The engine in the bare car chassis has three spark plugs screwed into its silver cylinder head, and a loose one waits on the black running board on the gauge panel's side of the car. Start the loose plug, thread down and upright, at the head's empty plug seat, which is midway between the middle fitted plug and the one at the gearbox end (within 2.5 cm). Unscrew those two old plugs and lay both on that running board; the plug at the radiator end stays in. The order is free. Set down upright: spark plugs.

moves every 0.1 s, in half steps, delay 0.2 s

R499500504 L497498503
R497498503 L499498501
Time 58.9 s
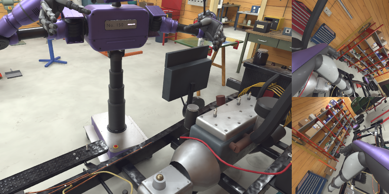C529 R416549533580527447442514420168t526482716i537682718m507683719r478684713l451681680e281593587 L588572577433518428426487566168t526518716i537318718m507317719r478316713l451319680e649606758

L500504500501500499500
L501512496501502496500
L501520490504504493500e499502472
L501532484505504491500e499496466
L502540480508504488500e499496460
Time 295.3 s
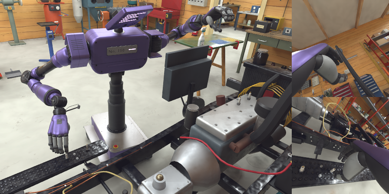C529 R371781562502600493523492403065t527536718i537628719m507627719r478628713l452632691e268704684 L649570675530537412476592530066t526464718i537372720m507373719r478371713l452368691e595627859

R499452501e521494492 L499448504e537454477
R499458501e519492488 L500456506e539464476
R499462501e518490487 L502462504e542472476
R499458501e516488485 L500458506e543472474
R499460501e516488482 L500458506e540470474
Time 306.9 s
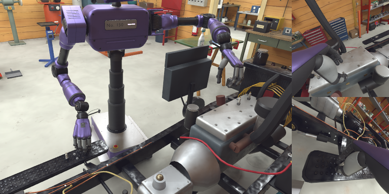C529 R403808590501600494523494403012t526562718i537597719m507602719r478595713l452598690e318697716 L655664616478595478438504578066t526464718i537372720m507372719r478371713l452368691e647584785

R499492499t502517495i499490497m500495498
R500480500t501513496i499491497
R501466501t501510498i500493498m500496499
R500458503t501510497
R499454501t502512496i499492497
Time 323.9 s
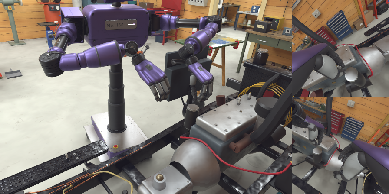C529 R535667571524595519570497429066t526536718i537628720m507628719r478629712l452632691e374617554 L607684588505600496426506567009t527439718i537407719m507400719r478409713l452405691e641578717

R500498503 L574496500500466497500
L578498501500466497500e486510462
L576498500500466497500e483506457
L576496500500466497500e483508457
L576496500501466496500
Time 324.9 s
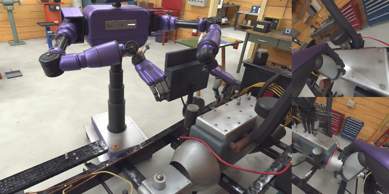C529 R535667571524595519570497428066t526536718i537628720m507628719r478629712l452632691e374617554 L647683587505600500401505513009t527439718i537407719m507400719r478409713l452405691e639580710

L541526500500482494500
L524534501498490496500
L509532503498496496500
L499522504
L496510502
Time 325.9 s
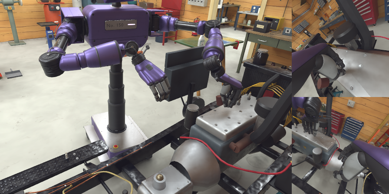C529 R535667571524595519570497429066t526536718i537628720m507628719r478629712l452632691e374617554 L659692587507600501400507494009t526439718i537407719m507400720r478409713l452405691e636586703

L501506499500470500500e462524432
L500506500500470500500
L501502501500470497500
L501502501501470499500i499508497m500509496
L500504500501472499500
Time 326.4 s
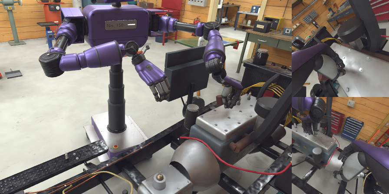C529 R535668571524595519570497429066t526536718i537628720m507628719r478629712l452632691e374617554 L659693586506600502405506471009t526439718i537407719m507400720r478409713l452405691e632588696

L501506501501474499500
L499508501501480499500
L500508503500488497500e464520456
L499508504
L499504501
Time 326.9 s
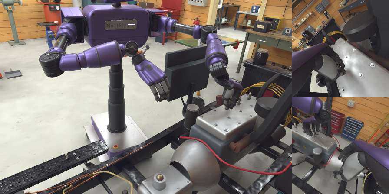C529 R535667571524595519570497429066t526536718i537628720m507628719r478629712l452632691e374617554 L660695586505600504414506449009t526439718i537407719m506400719r478409713l452405691e626592686

L500506500
L500508500
hold
hold
L499506501499510504500
L497504503496520507500
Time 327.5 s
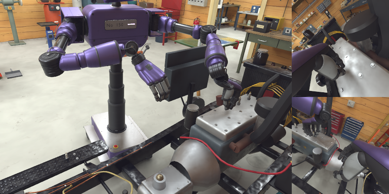C529 R535667571524595519570497429066t526536718i537628720m507628719r478629712l452632691e374617554 L660696587506600504415508448008t525439718i537409719m506400719r478409713l452405691e625593685

L496502504493530510500
L496502504496538510500
L496504504497550509500e526498540
L494504503499562504500
L495502506497582503500
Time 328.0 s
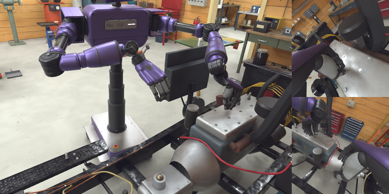C529 R535667571524595519570497429066t526536718i537628720m507628719r478629712l452632691e374617554 L660696586501600501404502471008t526439718i537408719m506400719r478409713l452405691e631591694

L495504506497598503500e546498600
L496502507499600504500e541500603
L497502509497592506500e532508592
L499502510496580504500e523510576
Re509508503 L499502510494572503500e513502550
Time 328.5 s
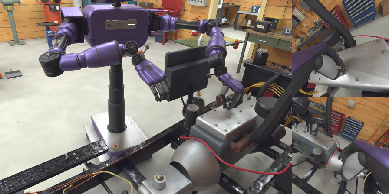C529 R535667571524595519570497429066t526536718i537628720m507628719r478629712l452632691e374617554 L658696587502600503414500551008t526439718i537409719m506401719r478409713l452405691e643586719

Re509506503 L500502511494562503500e507500531
L502502510496554504500e503504517
L503502508494548503500
L503502508496544502500
L504502507496538502500
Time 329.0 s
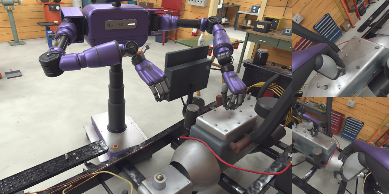C529 R535667571524595519570497429066t526536718i537628720m507628719r478629712l452632691e374617554 L657696587501600502465498594008t526439718i537409719m506401719r478409713l452405691e647584738

L504502507499536501500
L504502507499536501500
L506502505499536501500
L506502505497536500500
L506502505499538499500
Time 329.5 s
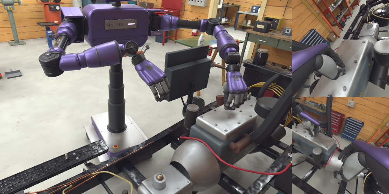C529 R535667571524595519570497429066t526536718i537628720m507628719r478629712l452632691e374617554 L657696588500600501498499600008t527439718i537409719m506401719r478409713l452405691e648587739

L507502507500540500500e489544444
L507502504501544501500e483542433
L507502504500550500500e480546419
L509502503500554500500t497483494m501508496e472544401
L509502503501558499500e463542378
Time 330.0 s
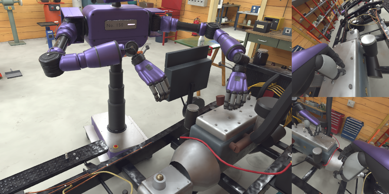C529 R535667571525595519570496428066t526536718i537628720m507628719r478629712l452632691e374617554 L657696589500600500542500591008t527439718i537408719m506402719r478409713l452405691e647597733

L510502501501562499500e451536356
L508502500503558497500t501481495i499508497m501505499e441528344
L508500500503552497500
L506496500504544496500
L503492500506536497500
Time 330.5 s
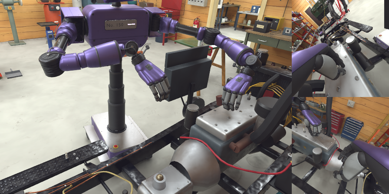C529 R535667571524595519570496429066t526536718i537628720m507628719r478629712l452632691e374617554 L658696589499600498584502555008t529437718i537406720m507400719r478409713l452405691e639603711

L500490500504522496500
hold
hold
hold
L500498500503494497500t499485495i499510496m500506497
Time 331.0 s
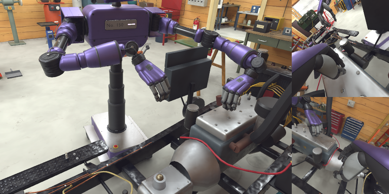C529 R535667571524595519570497429066t526536718i537628720m507628719r478629712l452632691e374617554 L659696590499600499592502539008t529437718i537406720m507400720r478409713l452405691e633604699

L499504501500486497500t499493498i499504499m500502499
L500504500500474497500t500501500i500499500m500499500
L501504501499464499500t500501500i500497500m500497501r500498500l500498500e512506522
L501504499497454500500t500503500i500496500m500497501r500496500l500496500
L500500500496444499500t500503500i500496500m500496500r500495500l500495500
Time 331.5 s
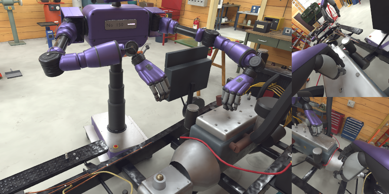C529 R535667571524595519570497429066t526536718i537628720m507628719r478629712l452632691e374617554 L658696589500600502586499551010t529438718i537405720m506399720r478409713l452405691e636603704

L499494501494440500500t499508500i499489500m500493500r500488500l500486500
L497492503492440500500t498506499i499486500m501495499r500488500l500489500e522492564
L499494501492444500500t498502499i499488499r500489500l500490500e516486548
L499494501494448500500t498499500i500498500
L496492502494452500500i500503500
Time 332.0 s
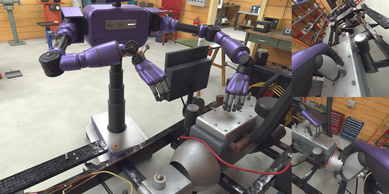C529 R535667571524595519570497429066t526536718i537628720m507628719r478629712l452632691e374617554 L658697589501600503543497590029t527446717i537389720m507392719r478394713l452390691e646597731

L496494502494458500500i500504500l500499500
L496494502494462500500t500499500
L499496501497464500500i500501500e497478489
L496496502499466499500
L496494502500466497500
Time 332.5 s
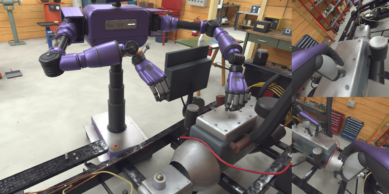C529 R535667571524595519570497429066t526536718i537628720m507628719r478629712l452632691e374617554 L658697588499600501502499600026t527444718i537392719m507392719r478391713l452388691e648589739

L496496502500466497500
L497498503501466499500
L499498501501466499500
L497498500501462499500e490492452
L494498500501458499500
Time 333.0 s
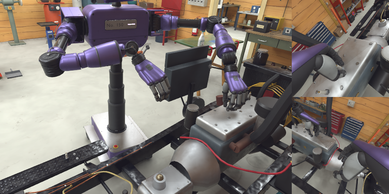C529 R535667571524595519570497429066t526536718i537628720m507628719r478629712l452632691e374617554 L658697588499600500471500596026t527444718i537392720m507392719r478391713l452388691e648583739

L494498500501452499500
L497498500501444499500
L499500501503438500500e480508413
L499500499504430498500
L498500496504422498500e461506374
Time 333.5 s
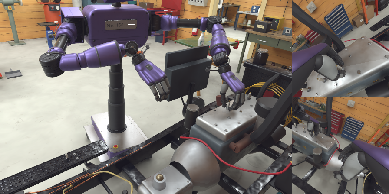C529 R535667571524595519570497429066t526536718i537628720m507628719r478629712l452632691e374617554 L658697588499600498425500567026t527444718i537392720m507392719r478391713l452388691e646582731

L497500497507414498500
L500500500507406498500e436520342
L500500500507402498500
L500498500507404498500e417540346
L497498500507412498500
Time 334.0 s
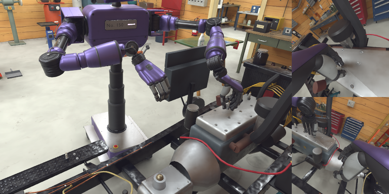C529 R535668571524595519570497429066t526536718i537628720m507628719r478629712l452632691e374617554 L659697587499600497400499497026t527444718i537392720m507392719r478391713l452388691e639583710

L497498503507420498500
L496502504506428500500m500501500e406556377
L499502504504436498500
L497498506503446497500
L495498509501454499500
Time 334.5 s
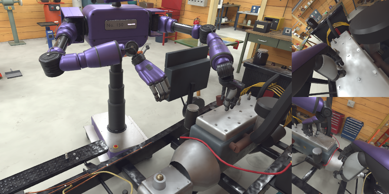C529 R535668571524595519570497428066t526536718i537628720m507628719r478629712l452632691e374617554 L660697587498600500433499426026t527444718i537392720m507392719r478391713l452388691e622591682

L496500510500460497500
L495502512500468497500
L492502512501478496500
L489500512501488499500
hold
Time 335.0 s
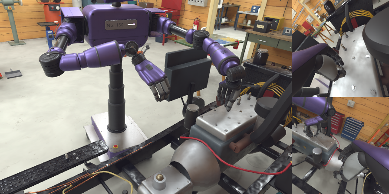C529 R535668571524595519570497429066t526536718i537628720m507628719r478629712l452632691e374617554 L660697587498600501470500405026t527444718i537392720m507392719r478391713l452388691e606600665

hold
hold
L493496513
hold
L492498512499504499500t500495500i500506500m500505500r500505500l500505500
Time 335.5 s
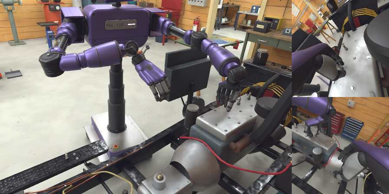C529 R535667571524595519570497429066t526536718i537628720m507628719r478629712l452632691e374617554 L660697587499600501472501404026t527444718i537392720m507392719r478391713l452388691e604600663

L493498513499508499500
L498498511499512499500t500495500i500506500m500505500r500505500l500505500
L492498506499516501500t500495500i500506500m500505500r500505500l500505500
L489500500500526503500t499500500i500506500m499500500r500505500l500505500e481504485
L492500500501538501500i500506500r500505500l500505500
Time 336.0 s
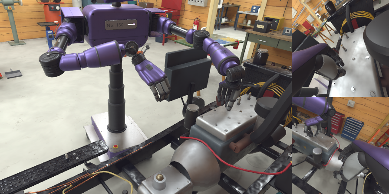C529 R535667571524595519570497429066t526536718i537628720m507628719r478629712l452632691e374617554 L661697588500600500464500407015t527439718i537399720m507398720r478397713l452394691e610598669

L496496502500548500500t499495498i500504498m500502499r500506500l500506500
L496498502499554501500t501486497i499507497m501505499
L497498500499560504500t502479494i499510496m501507498
L496496502500566503500t502479494i499512496e533484541
L497496503500574503500i499513495m500507497r500501500l500501500
